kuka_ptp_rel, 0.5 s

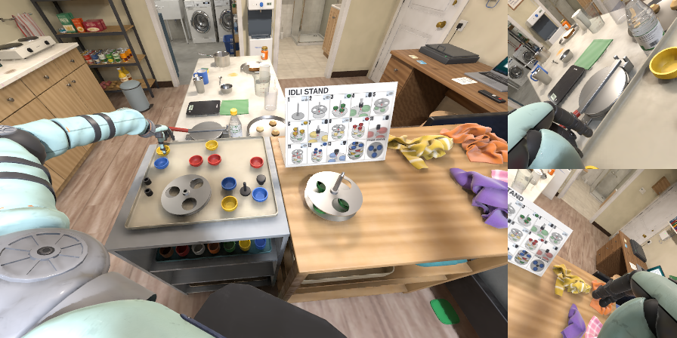R joints 15 138 13 92 156 -85 41, 393 -365 530, 0 0 -100, 100 0 0, 81, tips 13 -10 103, 18 89 104, 3 89 105. L joints 50 84 -70 68 104 -34 20, 516 586 77, 1 -3 -100, -97 -24 0, 50, tips 13 4 104, 13 -82 106, 5 -37 62. Torso joints 310. Base. Head 22 45. Camera 99 31 577, 61 26 -74, 37 -93 -2

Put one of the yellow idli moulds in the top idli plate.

R: PTP_REL {A1 0.13, A2 -0.08, A3 -0.08, A4 0.04, A5 -0.03, A6 -0.05, A7 0.02}
L: PTP_REL {A1 -2.41, A2 -6.20, A3 7.59, A4 -18.07, A5 14.26, A6 -6.74, A7 -21.74}
L: GRIP(49.9)
